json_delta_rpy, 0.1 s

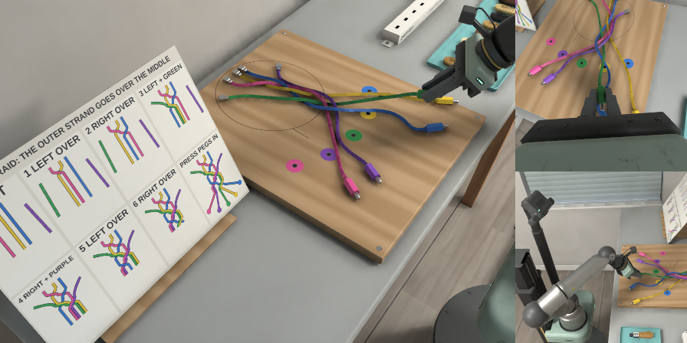R 409 48 93, 58 24 -78, 39 -92 1, 17. Camera 184 870 751, 41 -52 -75, -79 -61 0

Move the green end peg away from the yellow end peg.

{"arm": {"position": {"x": -5.2, "y": 19.1, "z": 7.3}, "rotation": {"roll": -0.2, "pitch": 0.6, "yaw": -3.1}, "grip": 0.00}}
